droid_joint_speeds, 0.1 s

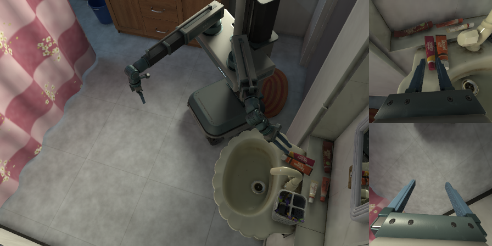R joints -17 107 126 0 -90 17, 656 15 771, 0 0 -100, 0 100 0, 80. L joints 67 24 24 -51 -60 -109, 123 757 880, -42 73 -54, 85 53 5, 27. Torso joints 520. Camera 730 1075 2167, -15 -47 -87, -90 43 -8

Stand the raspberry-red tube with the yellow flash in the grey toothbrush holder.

[0.00, 0.000, 0.000, 0.00, 0.00, 0.00, 0.00, 0.09, 0.003, 0.003, 0.33, 0.03, -0.19, 0.66, 0.000]
